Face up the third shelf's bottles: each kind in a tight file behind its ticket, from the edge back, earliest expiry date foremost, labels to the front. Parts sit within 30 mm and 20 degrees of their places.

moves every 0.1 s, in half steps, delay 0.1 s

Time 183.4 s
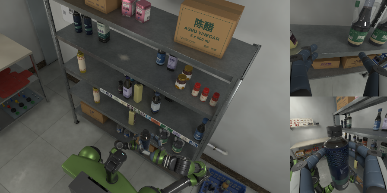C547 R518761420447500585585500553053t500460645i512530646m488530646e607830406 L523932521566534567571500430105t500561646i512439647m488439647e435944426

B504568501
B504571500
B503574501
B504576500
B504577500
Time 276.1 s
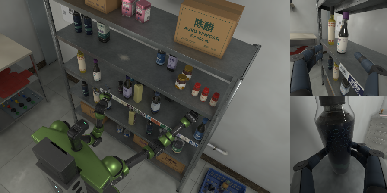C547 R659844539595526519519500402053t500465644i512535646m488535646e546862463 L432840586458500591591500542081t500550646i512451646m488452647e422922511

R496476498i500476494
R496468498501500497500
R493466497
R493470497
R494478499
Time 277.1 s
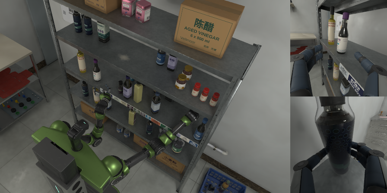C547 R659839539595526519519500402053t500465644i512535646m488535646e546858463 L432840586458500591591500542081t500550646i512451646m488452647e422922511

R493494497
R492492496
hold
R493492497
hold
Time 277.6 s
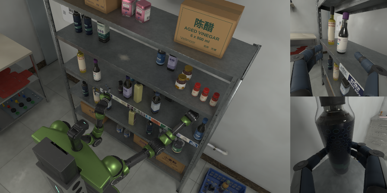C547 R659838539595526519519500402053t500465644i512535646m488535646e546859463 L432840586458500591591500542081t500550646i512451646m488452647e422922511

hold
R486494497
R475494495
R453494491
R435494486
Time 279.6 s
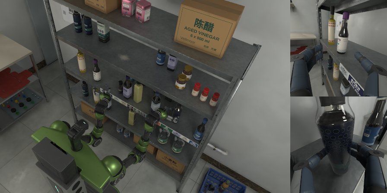C547 R581838523595525519520500402053t500465644i512535646m488535646e515904470 L432840586458500591591500542081t500550646i512451646m488452647e422922511

R364498473
R364496473
R365498475
R372498475500494500500
R383498480500486500500
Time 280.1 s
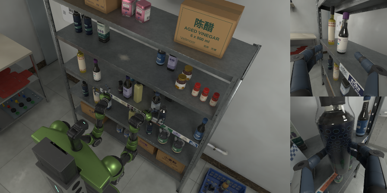C547 R552838518595525519520500402053t500465644i512535646m488535646e499908475 L432840586458500591591500542081t500550646i512451646m488452647e422922511

R401500482500474500500
R417502488498466501500
R433502494498458501500
R443500502498454501500
R450498512500452500500
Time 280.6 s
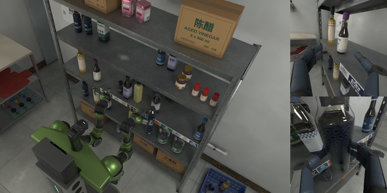C547 R533839516588526539540500408053t500465644i512535646m488535646e490910476 L432840586458500591591500542081t500550646i512451646m488452647e422922511

R455496518500452500500t500527493m500476494
R459496525500452500500
R461494528500452500500
R461490524500452500500
R456484517500452500500
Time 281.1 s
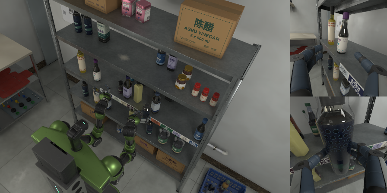C547 R524839521570526567569500428053t500465644i512535646m488535646e497910474 L432840586458500591591500542081t500550646i512451646m488452647e422922511

R446472502500452500500
R436460490500452500500
R427448477500450500500
R422444470500452500500
R422442466500452500500
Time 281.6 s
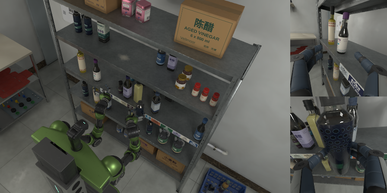C547 R511832521543526587590500456053t500465645i512535646m488535646e507904475 L432840586458500591591500542081t500550646i512451646m488452647e422922511

R421440464500452500500
R419434458500454500500
R418426454500456500500
R415418449500458500500
R414412444500458500500
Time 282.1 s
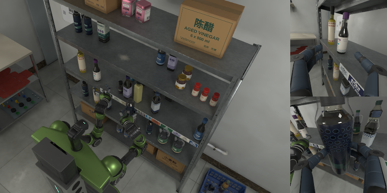C547 R493820513513526596599500487053t500465645i512535646m488535646e517888479 L432840586458500591591500542081t500550646i512451646m488452647e422922511

R412408441500460500500
R414408440500460500500
R412408441500460500500
R412410441500462500500
R413412438500462500500
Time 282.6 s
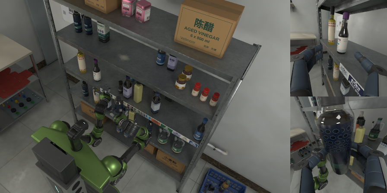C547 R474801501485526595599500516053t500465645i512535646m488535646e523864484 L432840586458500591591500542081t500550646i512451646m488452647e422922511

R413414435500464500500
R414414433501464502500
R414416433501466502500
R415420434501468502500
R421426440500470500500
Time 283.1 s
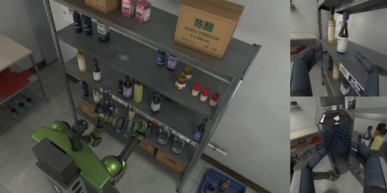C547 R454782486458526587590500543053t500465645i512535646m488535646e517837487 L432840586458500591591500542081t500550646i512451646m488452647e422922511

R436440451500476500500
R455456465502482499500
R477476480
hold
hold
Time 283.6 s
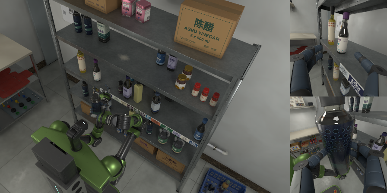C547 R445774479448526582584499554053t500465645i512535646m488535646e510827489 L432840586458500591591500542081t500550646i512451646m488452647e422922511

R498496497501500502500
hold
hold
R502510506500494500500 L498488494500504500500t500502500i500499500m500498500
R508524516500488500500 L501476490499512498500
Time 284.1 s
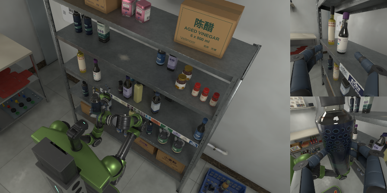C547 R444774479448526581584500554053t500465645i512535646m488535646e510828489 L432839586458500591591500542081t500550646i512451646m488451647e422922511

R516548535500478500500 L504456481497524499500t500501500
R523566549500468500500 L507438474497534499500i500499500
R527584562500460500500 L509426467494542499500
R528592568500454500500 L508422466494546499500
R528596570500454500500 L508430466494548499500
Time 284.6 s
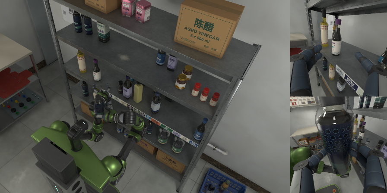C547 R449788489430526567569500572053t500465645i512535646m488535646e513854491 L434828581481504598598500519084t500551646i512451646m488450647e426911522

R528596570500452500500 L508440466494548499500
R527592569500454500500 L508452466496548501500
R526586564500458500500 L508460466496548501500
R519568550500468500500 L508464466496550501500
R513546534500478500500 L508466466494550502500
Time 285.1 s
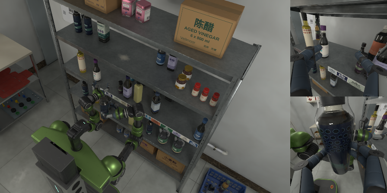C547 R454806502413525543545500590053t500465645i512535646m488535646e508876489 L437818575513506599599500487084t500551646i512451646m488450647e423899536

R507524517499488498500 L504470459494550502500
Rt500527494i500475493 L499476452494548502500
L492486441494548502500
R499496496502500499500 L486494432494550502500
L482500426494550502500
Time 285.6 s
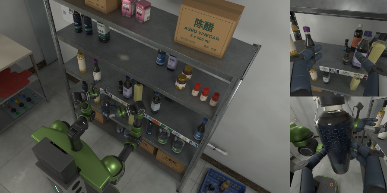C547 R455811506410526536538501593053t500465645i512534646m488534646e506881488 L438813566546510588589501454084t500551646i512450646m488450647e406889549

L480502424494550502500
L481502421493550504500
L481500421493550504500
L484494426495550503500
L488486431495550503500
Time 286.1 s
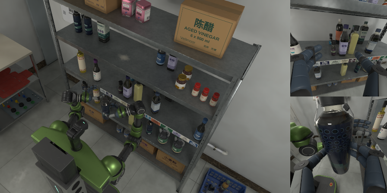C547 R455811506411526536538500593053t500464645i512534646m488534646e506881488 L434814549573515566567501426084t500551646i512450646m488450647e384885555

L493476435495550503500
L496470440495550503500
L497468442496550505500
L497466445498550504500
L495466443498550504500
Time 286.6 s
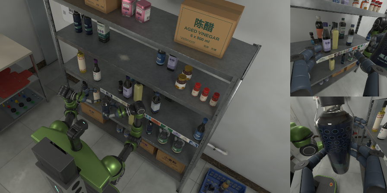C547 R455811506411526536538500593053t500464645i512534646m488534646e506881488 L433809536591520535536500407084t500551646i512450646m488450647e374881557

L493466440499548506500
L492466433499548506500
L490466427501548504500
L487468427501546504500
L487470430501544504500
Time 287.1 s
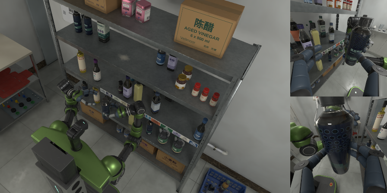C547 R455811506411526536538500593053t500464645i512534646m488534646e506881488 L431803522597523501501500400084t500551646i512450646m488450647e375873559

L488476443501534504500
L493482457499526503500
L497490473
hold
L500498493500502500500
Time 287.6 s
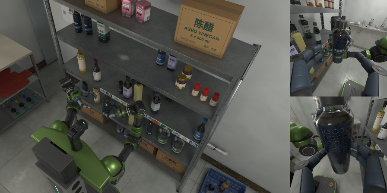C547 R455811506411526536538500593053t500464645i512534646m488534646e506881488 L429799512595526481480500402084t500551646i512450646m488450647e380867561

hold
hold
hold
hold
hold
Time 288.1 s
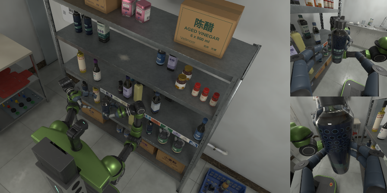C547 R455811506411526536538500593053t500464645i512534646m488534646e506881488 L429799511595525480480500402084t500551646i512450646m488450647e380867561

R504498495 L502498496
R507500496
hold
L501498494
hold
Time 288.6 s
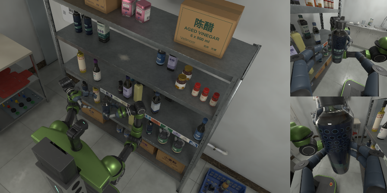C547 R456812506411526536538500593053t500464645i512534646m488534646e506881488 L430799511595525481480500402084t500551646i512450646m488450647e380867561

hold
L510500493
L522500493
L543502488
L556502487
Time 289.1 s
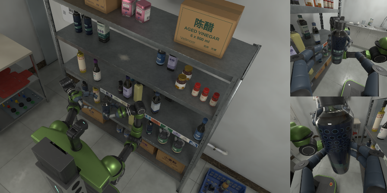C547 R456812506411526536538500593053t500464645i512534646m488534646e506881488 L432799511595525480480500402084t500551646i512450646m488450647e382867561

L563502482
L561502483501500502500
L555500485
L550500485
L546498486
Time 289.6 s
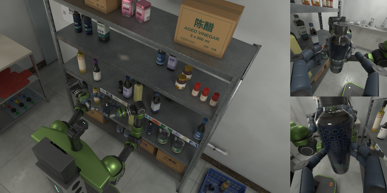C547 R456812506411526536538500593053t500464645i512534646m488534646e506881488 L444799508594526480480500402084t500551646i512450646m488450647e398867559

L543500488
L534498489
L523498492
L513498494
hold
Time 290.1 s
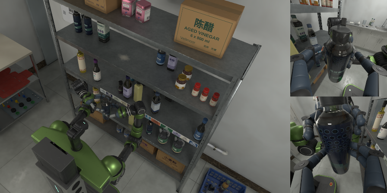C547 R456812506411526536538500593053t500464645i512534646m488534646e506881488 L452799507594526480480500402084t500551646i512450646m488450647e409867556

hold
Lt500496500i500505500m500504500
Lt500495500m500505500
Li500505500m500505500
Lt500495500i500505500m500505500
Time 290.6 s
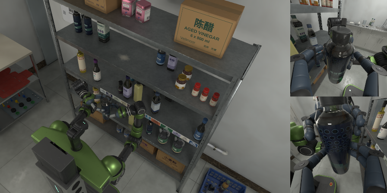C547 R456812506411526536538500593053t500464645i512534646m488534646e506881488 L452799507594526480480500402077t500547646i512454646m488453647e410867555

Lt500495500i500505500m500505500
Lt500495500i500505500m500505500
Lt500495500i500505500m500505500
Lt500495500i500505500m500505500
Lt500495500i500505500m500505500
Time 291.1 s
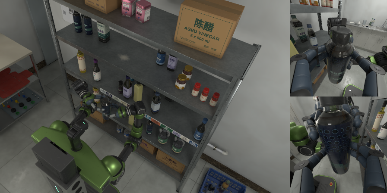C547 R456812506411526536538500593053t500464645i512534646m488534646e506881488 L452799507594526480480500402064t500541646i512461646m488460647e410867555

Lt500495500i500505500m500505500
Lt500499500i500505500m500505500
Lt500495499i500504500m500504500
Lt500483496i500511498m500512498
Lt500473492i500519496m500519496
Lt500471491i500522495m500522495
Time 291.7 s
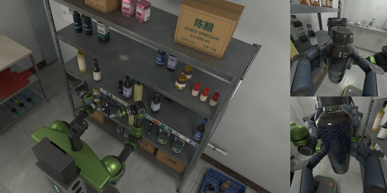C547 R456812506411526536538500593053t500464645i512534646m488534646e506881488 L452799507594526480480500402056t500537645i512464647m488463647e410867555

Lt500471492i500523495m500524495
hold
Li500524494
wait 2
R499498496t500514498i500488498m500488498
Rt500499500i500499500m500499500
Rt500499500i500501500m500501500
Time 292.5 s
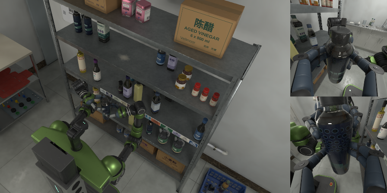C547 R456812506411526536538500593053t500464645i512534646m488534646e506881488 L452799507594526480480500402054t500535644i512465646m488464647e410867555

Rt500498500i500503500m500503500
Rt500497500i500503500m500503500
Rt500492500i500507500m500508500
Rt500491500i500509500m500510500
Rm500507500
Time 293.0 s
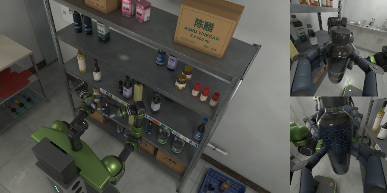C547 R456811506410526536538500593062t500460646i512539646m488539647e506881488 L452800507594526481480500402054t500535645i512465646m488464647e410867555

Ri500504500
hold
R504500495
R512500492
R527500487
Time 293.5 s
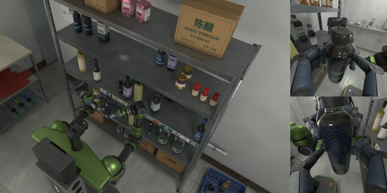C547 R456811506410526536538500593076t500453646i512546646m488546647e507881488 L452800507594526480480500402054t500535645i512465646m488464647e410867555

R544498480
R560500474
R569502470500504500500
R574512470501510502500 L495500503502498499500
R576526473502520503500 L489502517502494499500
